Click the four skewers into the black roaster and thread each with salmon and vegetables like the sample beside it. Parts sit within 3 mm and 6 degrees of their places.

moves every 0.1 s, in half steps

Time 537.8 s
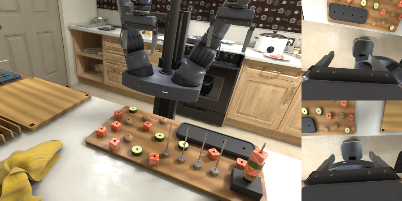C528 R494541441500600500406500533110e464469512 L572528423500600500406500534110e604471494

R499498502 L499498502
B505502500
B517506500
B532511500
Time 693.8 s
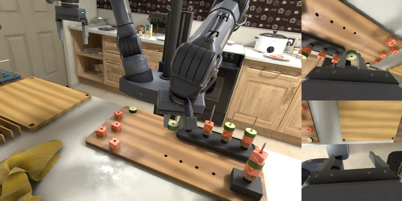C528 R424541454500600500406500533110e453473526 L528574367501591541400499505031e562496409

L592444547499528498500
L594446549500528500500
L594450547502530499500
L587460545502528499500
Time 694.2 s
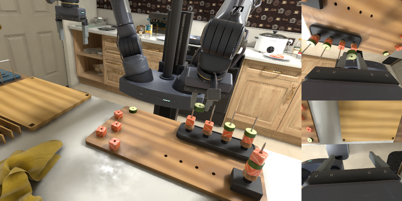C528 R424541454500600500406500533110e453473526 L548563377510592539403499526031e574483421

L577472539500524500500
L554490527499518498500
L530504516501510498500
L512506507
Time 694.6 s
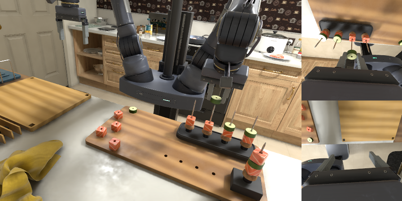C528 R424541454500600500406500533110e453473526 L560560383516591537408500539031e581479428

L503502503
hold
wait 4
L501500502
hold
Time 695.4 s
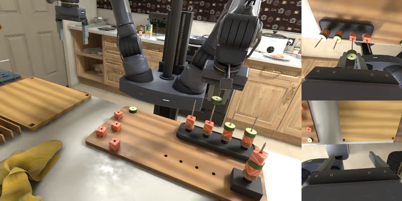C528 R424541454500600500406500533110e453473526 L560561384516591538408500539031e581479428

hold
hold
L500506500
L500514500
L501520502
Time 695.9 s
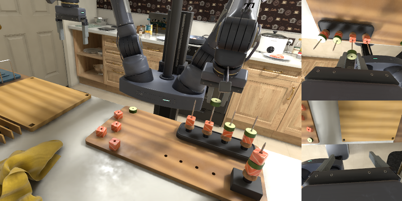C528 R424541454500600500406500533110e453473526 L560563383516591538408500539031e581479427

L501526502
L501542502498500501500
L501554502
L501558502
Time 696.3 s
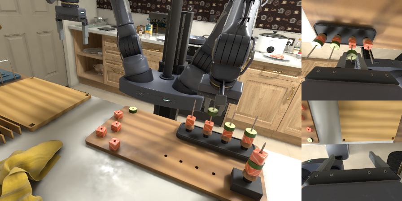C528 R424541454500600500406500533110e453473526 L560573383516591537408500539031e580481424

L502552501e499518477
L502536501
L501520502501500502511
L501510502
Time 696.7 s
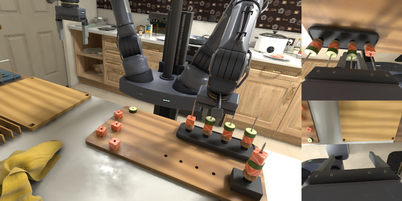C528 R424541454500600500406500533110e453473526 L560580383515591538408499539031e580484421

hold
hold
hold
hold
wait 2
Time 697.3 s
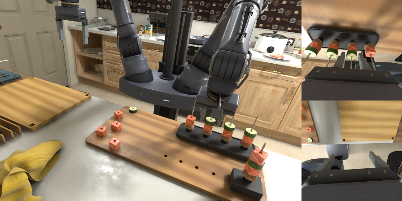C528 R424541454500600500406500533110e453473526 L560581383515591538408499539042e580484421

L494492487
L487486472499500498500
L481484464
L475484466
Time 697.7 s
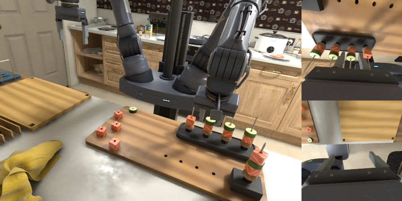C528 R424541454500600500406500533110e452473526 L557578377516591538408500539042e577486418

L459490488
L439500519
L421506543
L413510558
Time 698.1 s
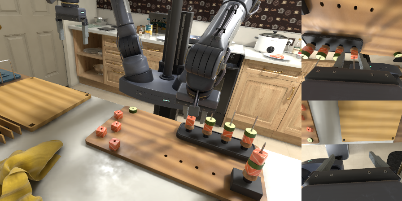C528 R424541454500600500406500533110e453473526 L543578382516591538408500539042e572487417

L415514564
L416514567
L417514569
L418516569
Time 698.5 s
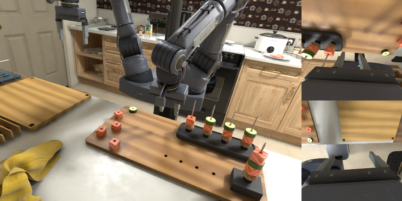C528 R424541454500600500406500533110e453473526 L524582396516591537408501539042e563486419

L417516571
L420516568
L419518571
L422520568
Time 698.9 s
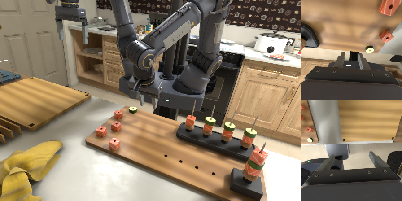C528 R424541454500600500406500533110e453473526 L506586411516591537408501539042e553487421

L426520564
L435520555
L455518539
L477516522
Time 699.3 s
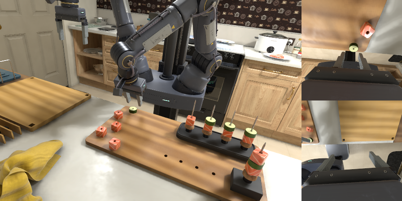C528 R424541454500600500406500533110e453473526 L493590421516591537408501539042e543490423

L493508511
L499502504
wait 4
L504498499
hold
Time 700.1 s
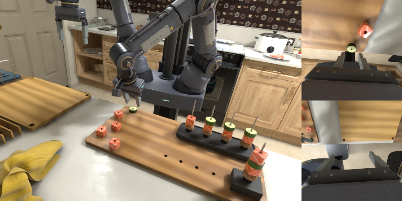C528 R424541454500600500406500533110e453473526 L493591422516591538408500539042e541490423

hold
hold
L502508501
L504518501
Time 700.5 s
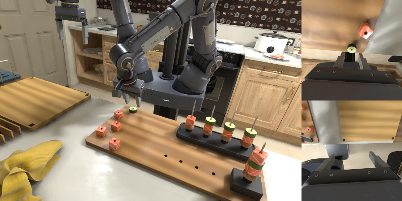C528 R424541454500600500406500533110e453473526 L493592421516591538408500539042e541491423

L504528501
L502530501499502502497
L502526501
L502514501500500500500
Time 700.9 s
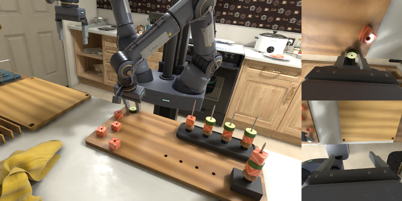C528 R424541454500600500406500533110e453473526 L493598421516592537408500540039e540493421

L502506501500498500496
hold
L502498501500500500497
hold
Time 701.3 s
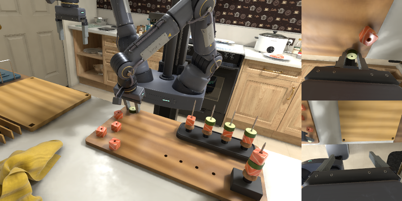C528 R424541454500600500406500533110e453473526 L493599421516591537408500539035e539493421

L502500499500500500497
hold
L502498501500500500497
hold
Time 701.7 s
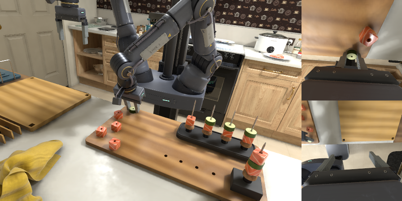C528 R424541454500600500406500533110e453473526 L493599421516591537408500539030e539494421

hold
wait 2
L504482499
L510462497
L525436486
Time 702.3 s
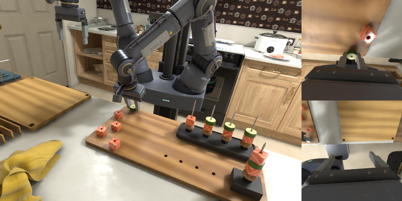C528 R424541454500600500406500533110e453473526 L494595421516591537408500539030e541492422

L545420476
L564418464
L573428459
L582434454
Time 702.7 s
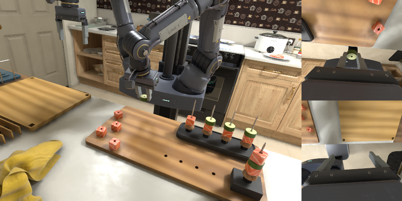C528 R424541454500600500406500533110e453473526 L506578414515592537408500539030e555483425

L585442451
L587448448
L587450448
L589454450
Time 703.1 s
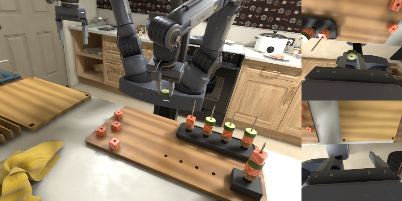C528 R424541454500600500406500533110e453473526 L524567402515591537408500539030e568479428

L589458450
L584466452
L575478456
L553494469
